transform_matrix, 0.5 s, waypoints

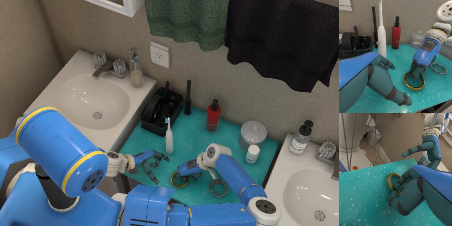R 413 -227 767, 0 1 -100, -26 97 0, 0, tips 18 36 105, 19 55 107, 6 44 69. L 396 -127 816, -6 -71 -71, -100 9 0, 59, tips 15 3 125, 15 -97 126, 6 -44 75. Camera -207 -388 2207, 52 19 -83, 33 -95 -1
right matrix: -0.966 -0.259 0.000 0.413 -0.259 0.966 0.005 -0.227 -0.001 0.005 -1.000 0.767; gripper: 0.000; thumb: 0.018 0.036 0.105; index: 0.019 0.055 0.107; middle: 0.006 0.044 0.069
left matrix: -0.065 -0.996 -0.063 0.396 -0.703 0.091 -0.705 -0.127 0.708 -0.002 -0.706 0.816; gripper: 0.059; thumb: 0.015 0.003 0.125; index: 0.015 -0.097 0.126; middle: 0.006 -0.044 0.075

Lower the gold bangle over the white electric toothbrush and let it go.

right matrix: -0.963 -0.257 -0.080 0.398 -0.265 0.955 0.129 -0.224 0.043 0.146 -0.988 0.784; thumb: 0.019 0.042 0.102; index: 0.020 0.049 0.104; middle: 0.006 0.044 0.064
left matrix: -0.058 -0.997 -0.057 0.393 -0.705 0.082 -0.705 -0.143 0.707 -0.001 -0.707 0.800; thumb: 0.016 0.003 0.125; index: 0.016 -0.097 0.126
